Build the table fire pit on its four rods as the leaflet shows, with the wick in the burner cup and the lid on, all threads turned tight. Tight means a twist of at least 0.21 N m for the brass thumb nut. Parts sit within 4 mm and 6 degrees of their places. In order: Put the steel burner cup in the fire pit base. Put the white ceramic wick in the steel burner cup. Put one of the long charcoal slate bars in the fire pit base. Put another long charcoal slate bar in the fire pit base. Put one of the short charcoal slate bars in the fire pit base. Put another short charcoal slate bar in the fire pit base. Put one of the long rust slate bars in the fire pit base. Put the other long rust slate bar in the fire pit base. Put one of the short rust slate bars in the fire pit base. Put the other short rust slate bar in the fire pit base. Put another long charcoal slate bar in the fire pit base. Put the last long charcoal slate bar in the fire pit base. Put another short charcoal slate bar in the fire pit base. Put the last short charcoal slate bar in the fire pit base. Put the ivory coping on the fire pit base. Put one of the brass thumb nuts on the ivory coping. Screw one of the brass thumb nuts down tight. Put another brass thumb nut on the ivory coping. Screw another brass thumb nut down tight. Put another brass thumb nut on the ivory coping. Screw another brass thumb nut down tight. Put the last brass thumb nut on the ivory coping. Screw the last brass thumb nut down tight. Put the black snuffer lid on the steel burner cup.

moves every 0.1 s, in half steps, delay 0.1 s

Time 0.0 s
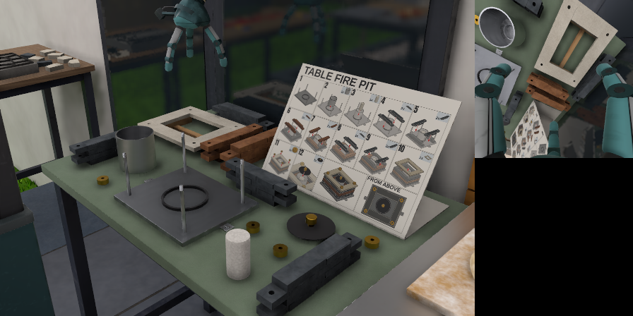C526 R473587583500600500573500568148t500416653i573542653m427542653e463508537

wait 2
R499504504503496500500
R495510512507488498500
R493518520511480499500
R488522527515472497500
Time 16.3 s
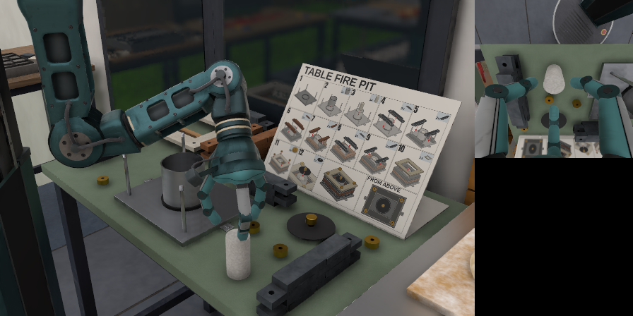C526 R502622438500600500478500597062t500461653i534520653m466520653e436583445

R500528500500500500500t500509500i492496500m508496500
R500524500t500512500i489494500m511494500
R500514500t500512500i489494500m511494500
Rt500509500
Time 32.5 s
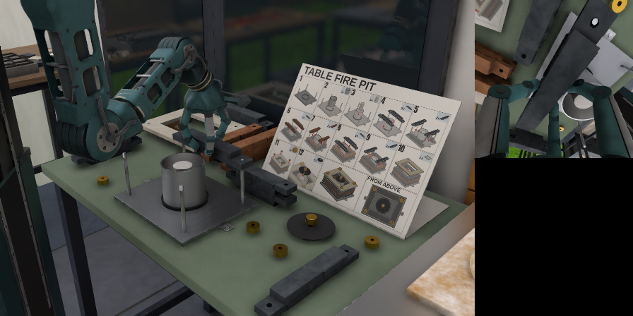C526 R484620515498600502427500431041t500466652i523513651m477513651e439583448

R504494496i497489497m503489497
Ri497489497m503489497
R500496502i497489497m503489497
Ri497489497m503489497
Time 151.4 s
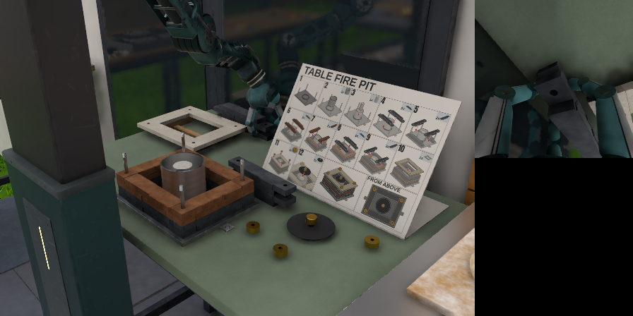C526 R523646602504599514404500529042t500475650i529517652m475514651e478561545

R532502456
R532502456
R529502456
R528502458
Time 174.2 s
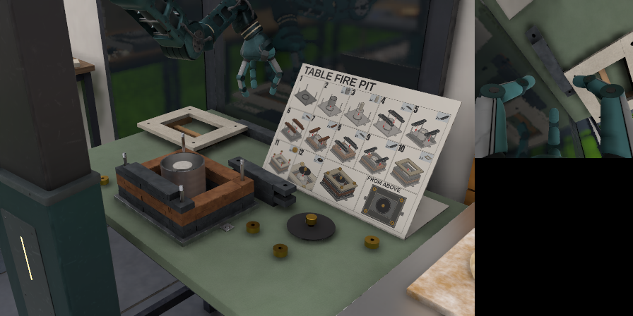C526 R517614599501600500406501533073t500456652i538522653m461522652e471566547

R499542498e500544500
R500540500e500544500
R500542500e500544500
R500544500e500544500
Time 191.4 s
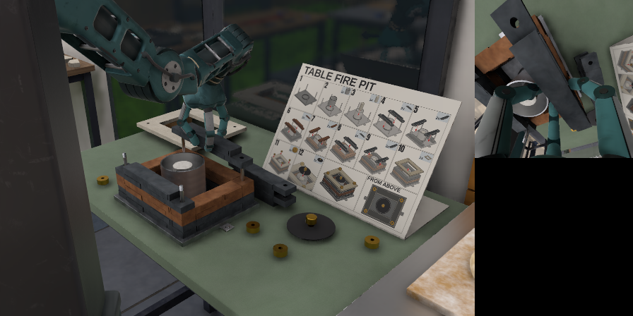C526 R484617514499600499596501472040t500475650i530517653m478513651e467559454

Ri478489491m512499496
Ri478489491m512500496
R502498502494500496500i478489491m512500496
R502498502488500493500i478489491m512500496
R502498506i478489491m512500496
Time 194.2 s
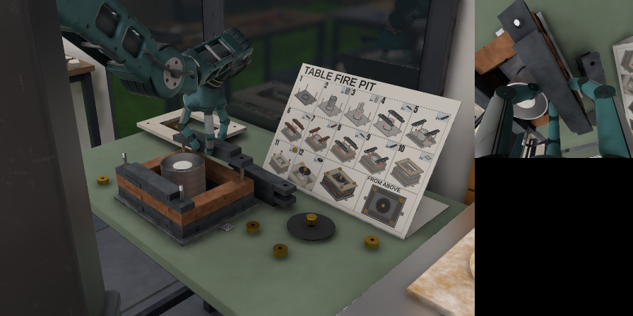C526 R484620515499600496596500472040t500475651i530517653m478513651e467558455

Rt501504499i477489490m511502497
R498496500502498502500t501504499i477489490m511502497
R498496502502498506500t501503499i477489490m511502497
R496496500t501503498i477489490m511502497
R494496498t501503498i477489490m511502497
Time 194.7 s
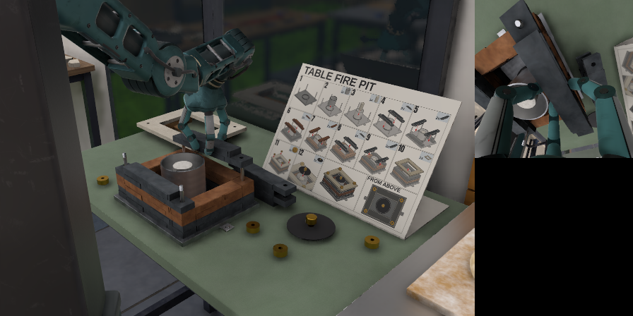C526 R484620515497600496596502472040t500475651i530517653m478513651e468557455

R496496494t501504499i477489490m511502497
R498496494t501503499i477489490m511502497
R500496494t501503499i477489490m510502497
R502496496500500502500t501503499i477489490m510502497
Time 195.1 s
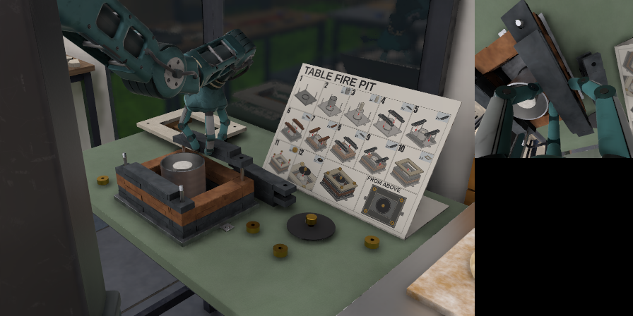C526 R484620515497600497596502472040t500475651i530518653m478512651e468557455

R502496498t501503499i477489490m510502497
R502496502t501503499i477489490m510502497
R500496502t501504498i477489490m510502497
R498494500t501504498i477489490m510502497
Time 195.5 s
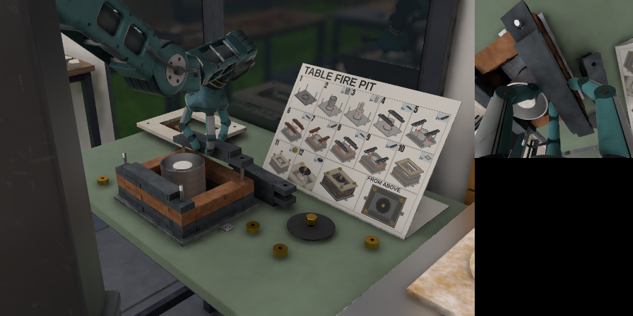C526 R484620515496600497596503472040t500475651i530517653m478512651e469556456

R496494498t501504498i477489490m510502497
Rt501503499i477489490m510502497
Rt501503499i477489490m510502497
Rt501503499i477489490m510502497
Rt501503499i477489490m510502497
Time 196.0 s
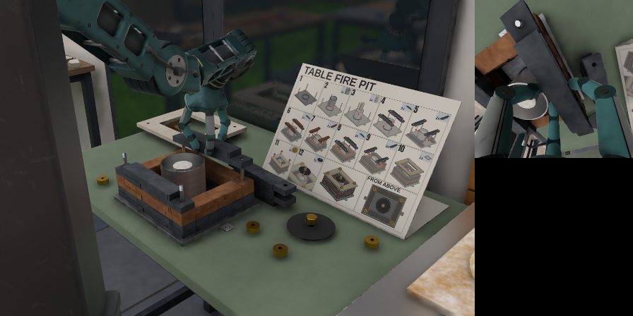C526 R484620515496600497596503472040t500475651i530518653m478512651e469557455

R500506498t501503499i477489490m510502497
R500522498502498504500t501504499i477489490m510502497
R502532500t501504499i477489490m510502497
R502530500500498504500t501503499i477489490m511502497
R502522500t501503499i477489490m511502497
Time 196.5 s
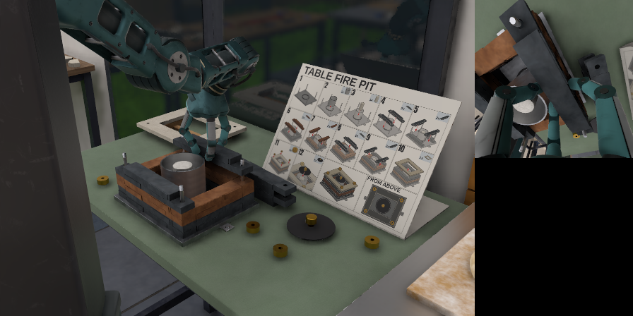C526 R484624515494600497596505473040t500476651i530517653m478513651e470555456

R502516500t501503499i478489491m509499497
R500512500500500500500t500501500i489495497m505501499
R502502502t500500499i500500501m500500499
Rt500499500i501501500m499500500
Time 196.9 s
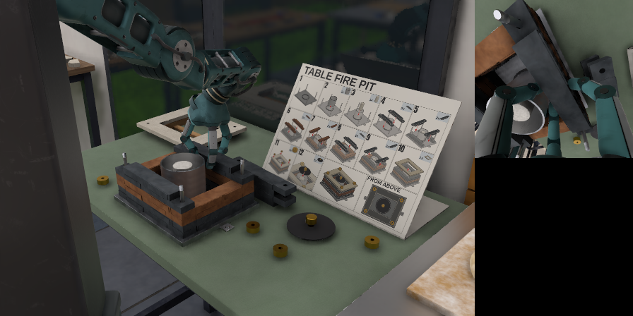C526 R485629515493600497596506473040t500475651i530517653m478513651e472551459

R500500500t500498500i501501500m498501500
R500500500t500497500i501501499m498501500
Rt500496500i502501500m497502500
Rt500488501i506503500m490506501
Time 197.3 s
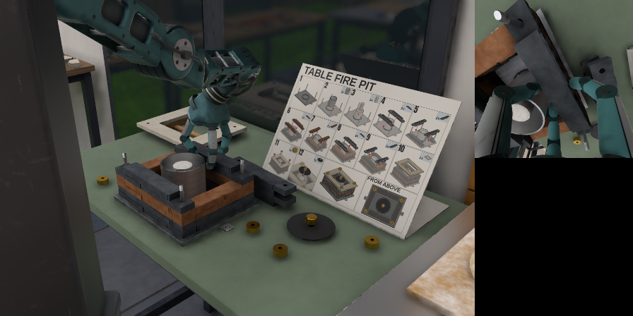C526 R484629515493600497596506473045t500473651i533519653m476514651e472551459

Ri504502500m488507501
Ri501501499m491505501
R500494500i498499500m497502501
R500474500
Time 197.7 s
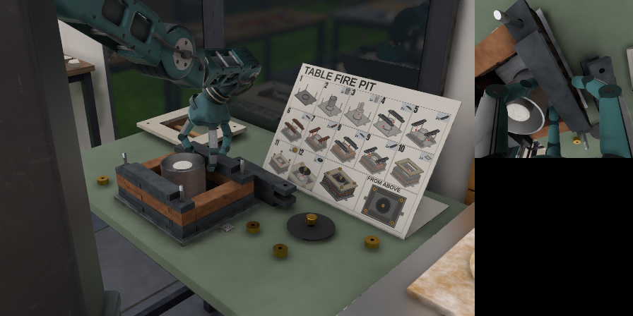C526 R485628515493600497596506473063t500462652i537521653m466520652e472551459

R500450504504496498500i498499500
R503426512512484495500
R503420528521468487500t500495501i503502500m497502500
R496436552529452479500t500494501i504502500m496502500
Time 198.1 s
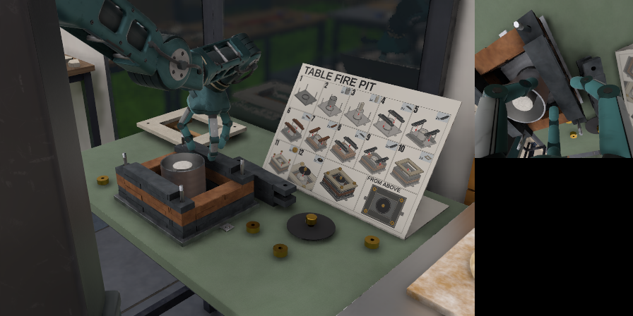C526 R485621516494600499597506475063t500461652i535520653m465520653e470555456

R479458569531438477500t500495500i504502500
R453474574523428479500
R431482567515422481500
R416488556507420484500
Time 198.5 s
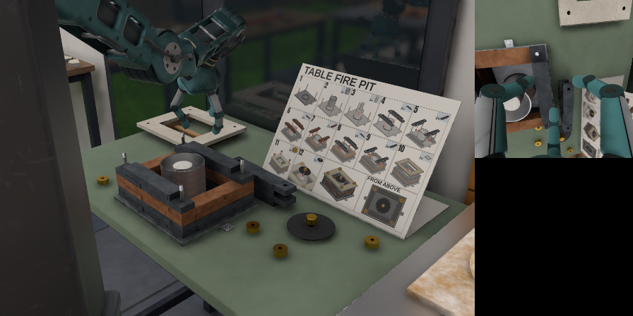C526 R481609529505598520598491519072t500455652i538522653m462522653e466552462

R412490544503420484500
R420492535503422484500
R443496524501422484500
R482498509499422482500
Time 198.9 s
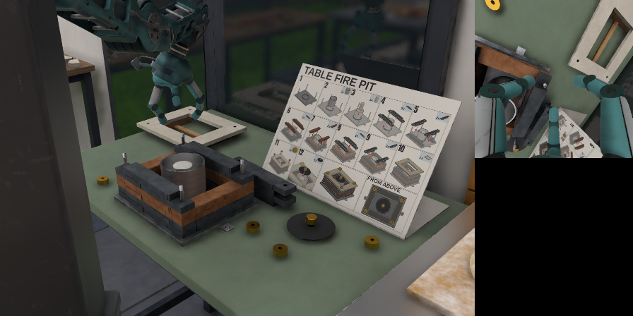C526 R464607539503596526571479568072t500455652i538522653m462522653e456541473

R516498497499422480500
R540500490499422478500
R549498488499422478500
R551496488495422478500
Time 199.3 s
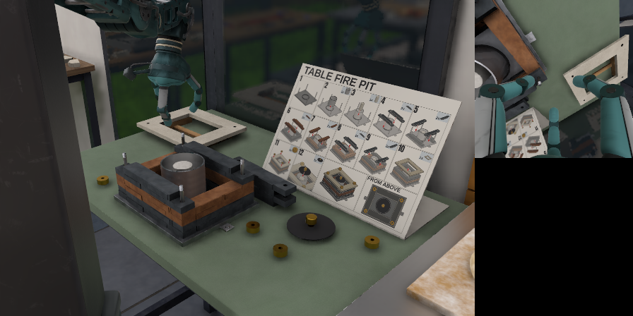C526 R465607540502596527520473594072t500455652i538522653m462522653e453535477

R549494486491422480500
R543490482485420483500
R541492472477422487500
R546490458472424493500
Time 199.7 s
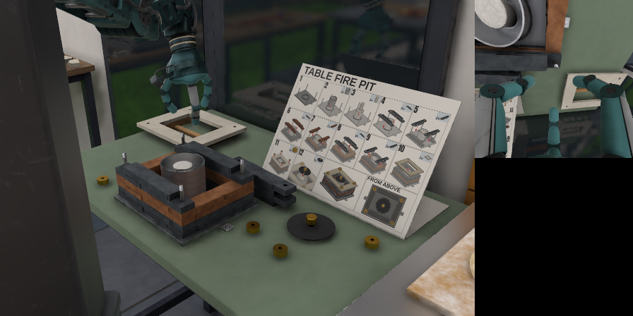C526 R475605536500598522463480591072t500455652i538522653m462522653e453537476

R556490446472424497500
R574494443478424497500
R590496448486422497500
R600500450494422498500
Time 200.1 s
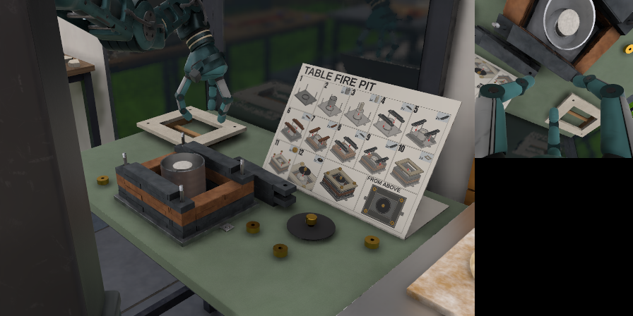C526 R487604526497600503420496560072t500455652i538522653m462522653e456544472

R602502450498420498500
R592508448500420498500
R578514449502420498500
R554526456502418498500
